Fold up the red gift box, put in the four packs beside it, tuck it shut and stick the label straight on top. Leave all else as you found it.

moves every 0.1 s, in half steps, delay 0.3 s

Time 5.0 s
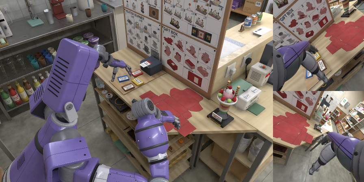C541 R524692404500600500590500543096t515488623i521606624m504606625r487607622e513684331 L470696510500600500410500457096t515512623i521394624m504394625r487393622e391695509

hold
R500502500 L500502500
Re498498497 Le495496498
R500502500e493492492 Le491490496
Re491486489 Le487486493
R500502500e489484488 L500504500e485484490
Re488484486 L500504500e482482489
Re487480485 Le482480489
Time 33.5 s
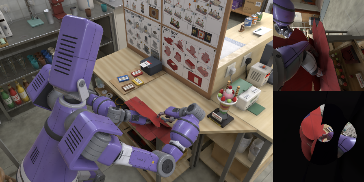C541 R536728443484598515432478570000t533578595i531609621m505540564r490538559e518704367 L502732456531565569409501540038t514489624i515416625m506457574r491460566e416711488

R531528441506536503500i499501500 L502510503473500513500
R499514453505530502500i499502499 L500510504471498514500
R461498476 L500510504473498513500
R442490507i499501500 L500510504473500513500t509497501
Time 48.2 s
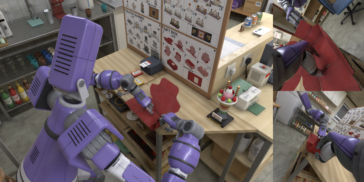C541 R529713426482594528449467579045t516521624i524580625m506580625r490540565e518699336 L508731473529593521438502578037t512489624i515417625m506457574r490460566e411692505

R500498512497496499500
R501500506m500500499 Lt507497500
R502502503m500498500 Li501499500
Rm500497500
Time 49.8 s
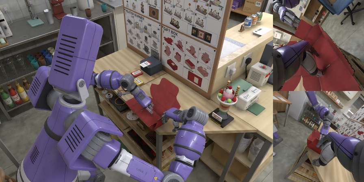C541 R535706421492599512441486580047t515515624i524577626m506577626r490540566e524691340 L508731473529593521438501578037t512489624i515417625m506457574r490460566e411692505

R442490592493500495500t500501500i500499500m500500499r500500499 L496514500
R439496596493500495500i500502500m500501500r500500501 L493482499495498503500
R443506590494500494500m500503501r500500501 L489448504489496501500
R452534570497500495500 L480420521483492498500t501502500i500501500
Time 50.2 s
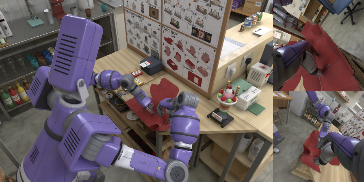C541 R525701435497600503441496581034t515523624i523572625m506572624r490540565e528690355 L507731473528594521438501578037t513488624i515416625m506457574r490460566e411692505

R466564549499500498500 L464430538477490499500t496501500i499503500
R483592523 L447466562474488499500
R495606507 L438494581473488497500t497500500
R499606498 L431506589473488497500
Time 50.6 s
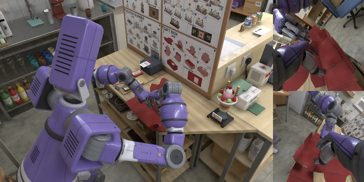C541 R515707450500600500441500581042t515518624i523576625m506575625r490540566e526693369 L503718477527595512434509575040t518490624i516414625m506457574r490460566e406687508

R501588497 L430508588472488500500t499500500
R502556499 L431510585472488500500e431476495
R500532500 L436510582474488499500e442478496
R500516500 L441508575477490499500
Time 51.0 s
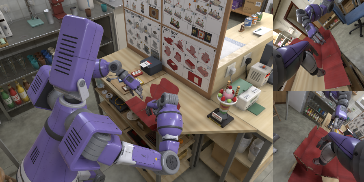C541 R515728451500600500441500581042t515518624i523576625m506575625r490540566e521701365 L489718493529596496428525565040t515491624i515416625m506457574r490460566e387683508

R499514498 L451508560481492499500
Rt500501500 L468504541488494500500
R501516497 L481504524491496500500
Ri501500500 L492502511
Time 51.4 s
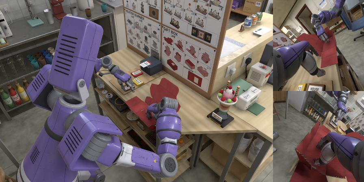C541 R515731451500600500441500581043t515517624i523575625m506575625r490540566e520702364 L476719508531593482424536554040t515491624i515416625m506457574r490460566e377679507

L498504505
Rm500501500
R499516498498500501500
Rt499502501i500500501m500501501
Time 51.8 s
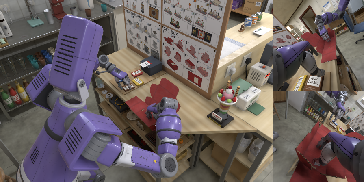C541 R515731451500600500441500581043t515517624i524575625m506575625r490540566e520702364 L474719512532593479423538552040t515491624i515416625m506457574r490460566e376679507

hold
R501516497 Lt502499500i500498500m500500501
Lt524486500i501485498m499500512r500501504
Lt548463490i505463490m498480540r499498524
Rt499502499 Lt552440472i507453479m497430548r496464551
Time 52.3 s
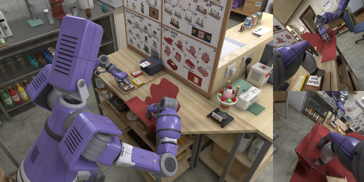C541 R515731451500600500441500581042t515518625i524575626m506575625r490540566e520702364 L474719511531593479423538552040t515490624i515415625m506457574r490460566e376679507

Lt526429457i508464479m499398517r493410537
Rt499503499 Lt492439459i507481486m500417490r494406509
Lt486466475i505491492r497438484
Rm501502500 Lt491488491i503495495
